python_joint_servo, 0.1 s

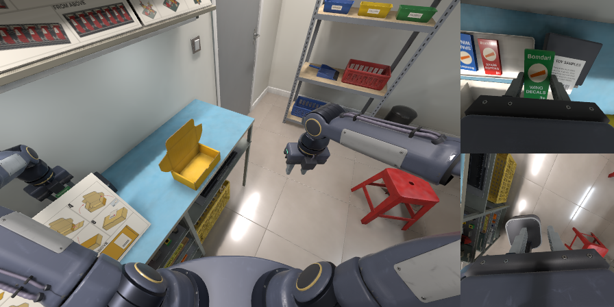R joints 45 14 63 110 -37 69 31, 400 -219 263, 9 0 -100, 0 -100 0, 40. L joints 57 34 13 72 -24 61 23, 379 618 125, 0 0 -100, 88 -47 0, 51. Torso joints 586. Base. Head 0 49. Camera 50 1 747, 66 0 -75, 0 -100 0
right.servo_j([0.793, 0.253, 1.102, 1.914, -0.637, 1.203, 0.546])
right.gripper.move(0.040)
left.servo_j([0.999, 0.588, 0.227, 1.258, -0.411, 1.070, 0.407])
left.gripper.move(0.051)
torso.move(0.586)
base.move(0.000, 0.000, 0.000)
head.move(-0.002, 0.849)

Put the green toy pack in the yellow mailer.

right.servo_j([0.795, 0.251, 1.103, 1.915, -0.635, 1.202, 0.545])
left.servo_j([0.874, 0.642, 0.213, 1.200, -0.434, 1.103, 0.517])
left.gripper.move(0.047)
head.move(-0.003, 0.850)
